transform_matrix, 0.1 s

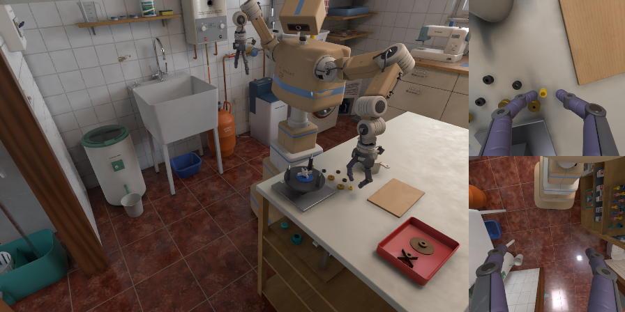R 336 -83 335, 0 0 -100, 0 100 0, 126, tips 0 -74 146, 0 74 147. L 182 651 44, 0 0 -100, 3 100 0, 29, tips 0 23 146, 0 -23 147. Base. Camera 898 1208 702, -30 -78 -55, -92 39 -5
right matrix: -1.000 -0.001 -0.002 0.336 -0.001 1.000 -0.003 -0.083 0.002 -0.003 -1.000 0.335; gripper: 0.126; thumb: 0.000 -0.074 0.146; index: 0.000 0.074 0.147
left matrix: -0.999 0.032 0.004 0.182 0.032 0.999 0.000 0.651 -0.004 0.000 -1.000 0.044; gripper: 0.029; thumb: 0.000 0.023 0.146; index: 0.000 -0.023 0.147
base: 0.000 0.000 0.000

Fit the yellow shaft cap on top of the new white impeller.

right matrix: -1.000 -0.001 -0.003 0.337 -0.001 1.000 -0.003 -0.083 0.003 -0.003 -1.000 0.335
left matrix: -0.893 0.451 0.002 0.192 0.451 0.893 -0.003 0.644 -0.003 -0.002 -1.000 0.045; index: 0.000 -0.023 0.146
